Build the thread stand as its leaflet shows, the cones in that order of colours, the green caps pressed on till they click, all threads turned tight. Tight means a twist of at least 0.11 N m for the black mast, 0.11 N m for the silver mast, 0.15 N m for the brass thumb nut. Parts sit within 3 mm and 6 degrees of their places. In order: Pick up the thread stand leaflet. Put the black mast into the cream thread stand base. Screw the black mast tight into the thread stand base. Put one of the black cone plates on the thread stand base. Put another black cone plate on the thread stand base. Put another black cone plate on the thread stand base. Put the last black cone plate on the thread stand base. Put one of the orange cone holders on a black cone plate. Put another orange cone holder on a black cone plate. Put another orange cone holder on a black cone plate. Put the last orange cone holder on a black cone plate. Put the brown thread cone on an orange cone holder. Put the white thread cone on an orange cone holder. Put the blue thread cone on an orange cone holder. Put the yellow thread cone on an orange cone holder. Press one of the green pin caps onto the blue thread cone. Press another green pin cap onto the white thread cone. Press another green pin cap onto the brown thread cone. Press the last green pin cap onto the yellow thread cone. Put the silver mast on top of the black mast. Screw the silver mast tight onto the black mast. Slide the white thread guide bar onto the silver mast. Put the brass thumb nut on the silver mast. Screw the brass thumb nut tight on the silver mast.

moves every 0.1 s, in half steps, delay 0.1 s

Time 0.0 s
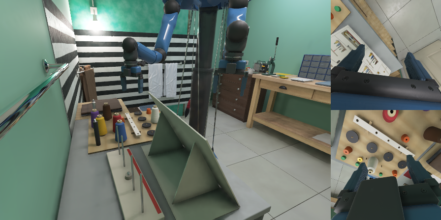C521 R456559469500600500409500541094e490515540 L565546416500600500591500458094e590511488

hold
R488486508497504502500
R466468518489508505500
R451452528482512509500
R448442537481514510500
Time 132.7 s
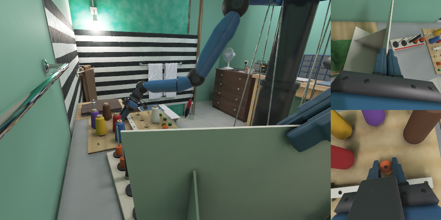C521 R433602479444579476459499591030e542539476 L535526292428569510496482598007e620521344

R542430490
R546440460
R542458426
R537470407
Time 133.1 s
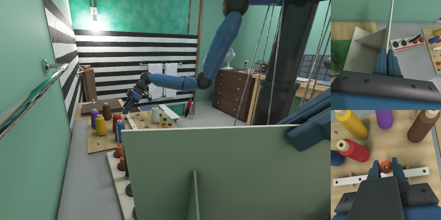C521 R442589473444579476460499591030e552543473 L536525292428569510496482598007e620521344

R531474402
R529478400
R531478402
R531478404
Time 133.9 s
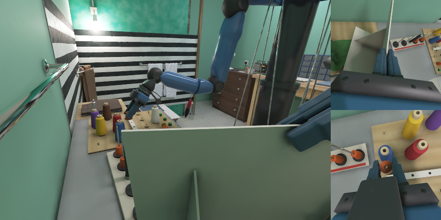C521 R456578429444579476460499591030e565546464 L535525292428569510496482598007e620521344

R530478403
R530476403
R530478403
R530478403
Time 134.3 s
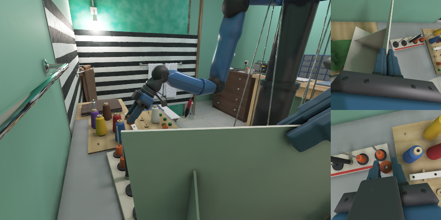C521 R463574407444579476460499591030e564546460 L535525292428569510496482598007e620521344

R530478403
R531478401
R531478401
R530478403
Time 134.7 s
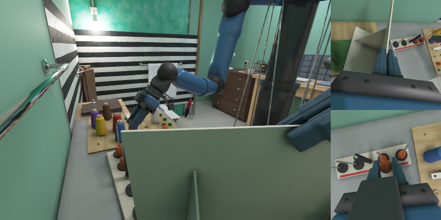C521 R470569384444579476459499591030e561544452 L535525292428569510496482598007e620521344

R527480403
R523486405
R518494411
R509502425
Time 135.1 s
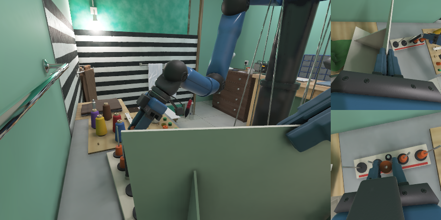C521 R475566363444579476459499591030e556540440 L535525292428569510496482598007e620521344

R501508442
R495512462
R495512478
R496506492
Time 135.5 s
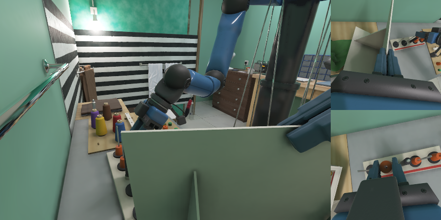C521 R475568351444579476459499591030e553535431 L535526292428569510496482598007e620521344

R498500499
hold
hold
hold
R500504500
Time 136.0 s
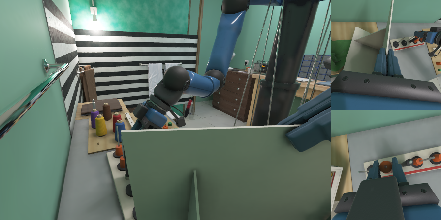C521 R475569350444579475459499591030e553535430 L535525292428569510496482598007e620521344

R497508500
R497512500
R500514500
R502518501
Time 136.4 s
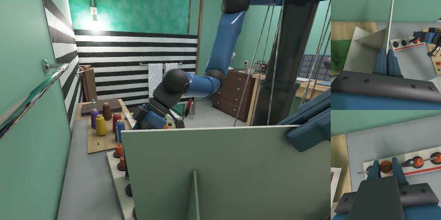C521 R474571350444579476459499591030e552535430 L535525292428569510496482598007e620521344

R502520501
R502526501
R502538501
R502560501
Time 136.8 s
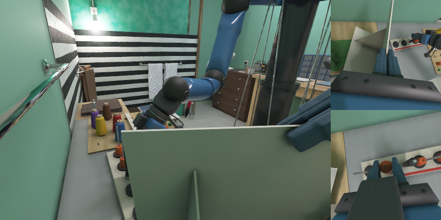C521 R474577350444579476459499591030e553535430 L535525292428569510496482598007e620521344

R500580503
R500584503
R502578501
R500558500
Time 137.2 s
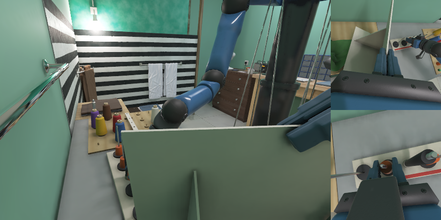C521 R474594350444579476459499591030e553535430 L535525292428569510496482598007e620521344

R502536501
R502524501
R502518501
R502508501
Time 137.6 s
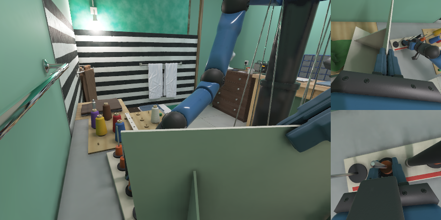C521 R474603350444579476459499591030e551533428 L535525292428569510496482598007e620521344

hold
hold
R500500500500500500514
hold
hold
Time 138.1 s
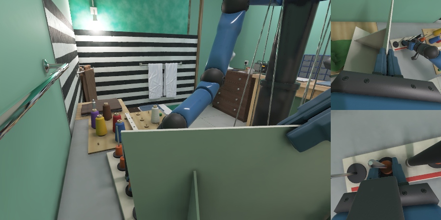C521 R474604350444579475459499591030e551533427 L535525292428569510496482598007e620521344

hold
hold
R500498503
hold
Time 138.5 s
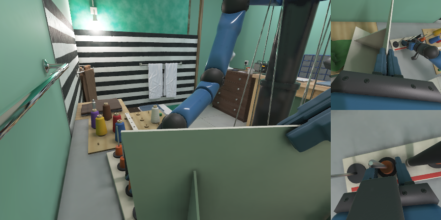C521 R474604350444579475459499591044e551533427 L535526292428569510496482598007e620521344

hold
hold
R519472508
R538448523500502500500
R541456554500510500500
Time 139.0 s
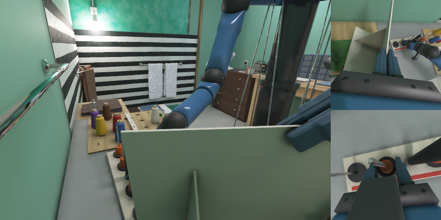C521 R476601351444579475459500591044e553535430 L535526292428569510496482598007e620521344

R534474582499518502500
R527490597499522502500
R523500601500524500500
R522502603500526500500
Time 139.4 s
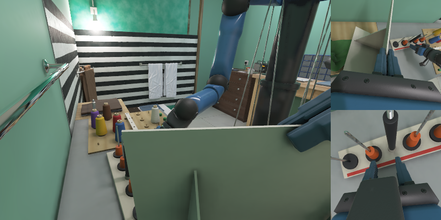C521 R484594367441579481470500595044e563543444 L536525292428568510496482598007e621521344

R521502604502528501500
R522502606502526501500
R524500604500526500500
R525502605500528500500
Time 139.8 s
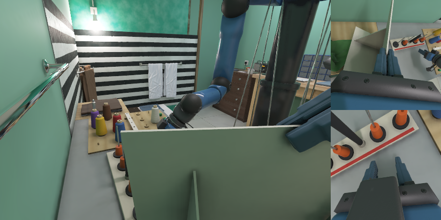C521 R489595389439579493489500599044e572546458 L535526292428569510496482598007e620521344

R524502604502526501500
R524500604502526501500
R524500604500526500500
R522502603500526500500
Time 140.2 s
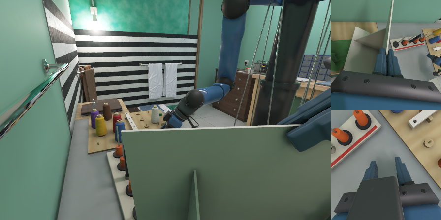C521 R494595413438579505509500600044e582547471 L535525292428569510496482598007e620521344

R523502601501526498500
R526500595503524500500
R522500587502522501500
R518500574500518500500
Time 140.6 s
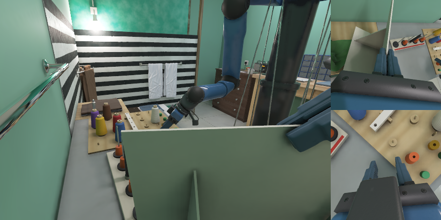C521 R499595435441579517528500596044e592545480 L535525292428569510496482598007e620521344

R515500558500514500500
R510500542502512501500
R507500529502508501500
R503500515
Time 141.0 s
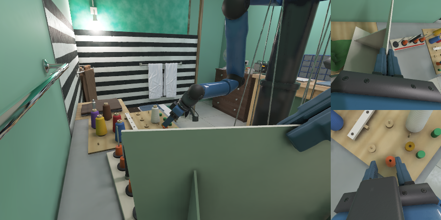C521 R503596448443579524539500592044e599543483 L535525292428569510496482598007e620521344

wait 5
R500500500
hold
hold
R495522503
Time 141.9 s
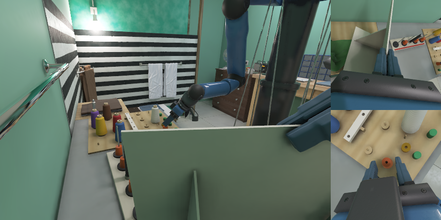C521 R503596450444579525540500592044e600543483 L535525292428569510496482598007e620521344

R487546507
R485548509
R488540506
R495524503
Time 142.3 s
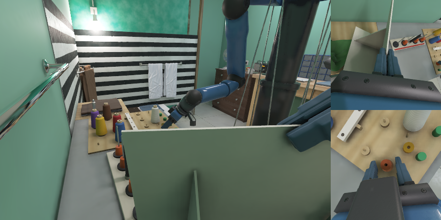C521 R500603451444579525540500592044e599544481 L535525292428569510496482598007e620521344

hold
hold
hold
hold
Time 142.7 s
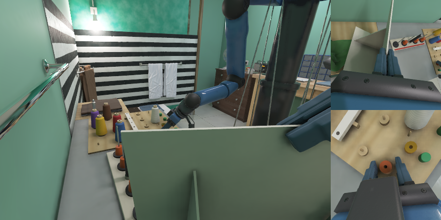C521 R500607452443579525540500592044e598544480 L535525292428569510496482598007e620521344

R500500500500500500460
R500500500500500500460
R500498500500500500460
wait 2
R500500500500500500466
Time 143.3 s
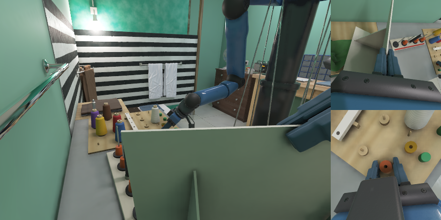C521 R500606451444579525540500592032e598544480 L535525292428569510496482598007e620521344

hold
hold
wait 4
R500476503
R500452497
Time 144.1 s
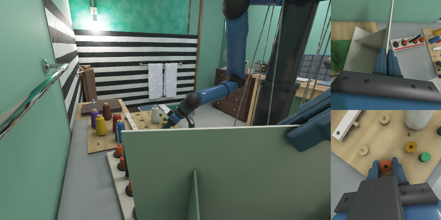C521 R500606452444579525540500592031e598544480 L535525292428569510496482598007e620521344

R496440471500492500500
R493438442500484500500
R490436427500480500500
R487438420500478500500
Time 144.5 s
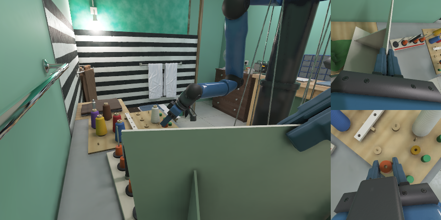C521 R498592443442579520532500595031e596544481 L536525292428569510496482598007e620521344

R487438417500476500500
R488438416500476500500
R489438419498478499500
R489436419498478499500
